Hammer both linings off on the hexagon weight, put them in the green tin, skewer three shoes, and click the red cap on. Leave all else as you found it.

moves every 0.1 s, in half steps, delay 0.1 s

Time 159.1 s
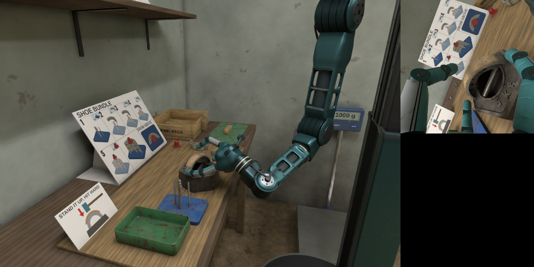C521 R500594451427520565514598486105t500473652i567539652m433539653e591572448

R533434471
R528428475
R524434480
R514460487
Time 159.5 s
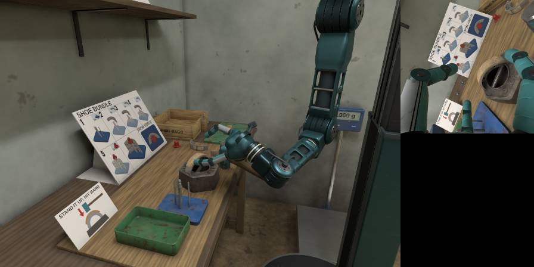C521 R506580445427520565514598485105t500473652i567539652m433539653e596572451

R505484496
R500498500501500502500
hold
hold
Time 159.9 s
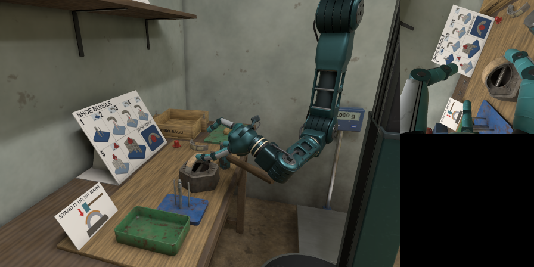C521 R508577444427520565514598486105t500473652i567539652m433539653e597572452

hold
B494500503
B485500509
B473500517
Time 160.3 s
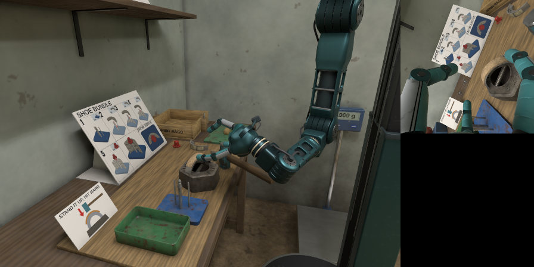C521 R508577443426520565514598486105t500473652i567539652m433539653e598572451

B463499524
B454499529
B446498533
R502498499 B439498536
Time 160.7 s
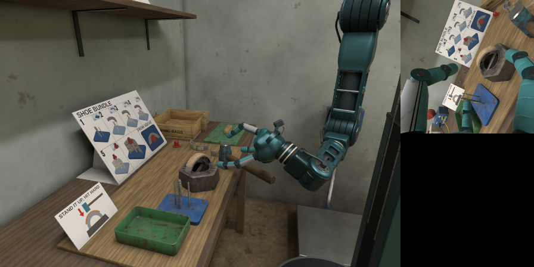C521 R525577429422520559515598487105t500473652i567539652m433539653e611572445

B435498539
B433498540
B433497542
B434497541
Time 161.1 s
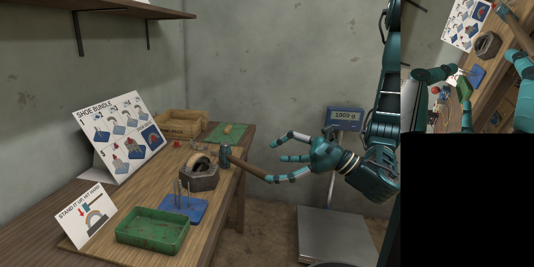C521 R554576409415519550516598489105t500473652i567539652m433539653e637572435

B437498537
B442498533
B448498531
B456499527
